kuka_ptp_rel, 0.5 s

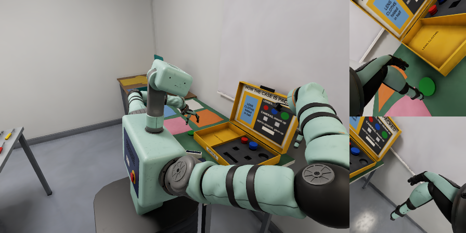R joints 143 92 -109 113 -107 83 -156, 484 -282 1182, 0 0 -100, 100 0 0, 81, tips 13 -10 103, 18 89 104, 3 90 105. L joints 11 94 -16 108 88 -47 34, 471 448 902, 1 1 -100, -99 11 -1, 75, tips 13 5 104, 18 -83 106, 4 -83 105. Torso joints 222. Base. Camera -116 -555 1556, 36 81 -46, 90 -43 -4

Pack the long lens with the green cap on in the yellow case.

R: PTP_REL {A1 0.06, A2 0.13, A3 0.01, A4 0.11, A5 -0.03, A6 0.06, A7 -0.01}
L: PTP_REL {A1 -0.09, A2 -8.12, A3 -3.88, A4 -3.38, A5 -8.87, A6 2.25, A7 -1.02}
L: GRIP(75.0)
